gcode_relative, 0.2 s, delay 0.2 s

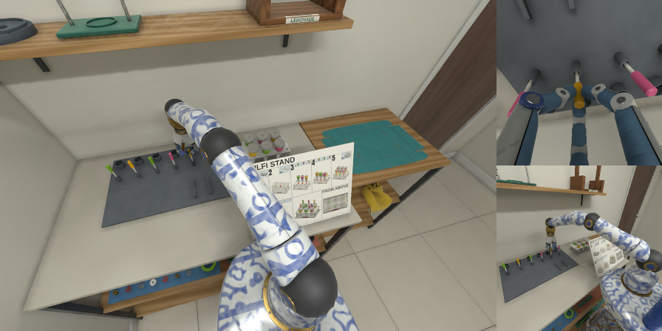R 690 245 106, 17 3 -99, 61 78 13, 8, tips 0 -13 146, 10 5 147, -10 6 147. Base. Head -14 50. Camera 15 133 764, 62 -15 -77, -23 -97 0

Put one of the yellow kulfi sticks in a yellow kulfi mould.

G91 G1 X0.0 Y-5.6 Z38.6 A0.0 B0.0 C-0.3 S0.0
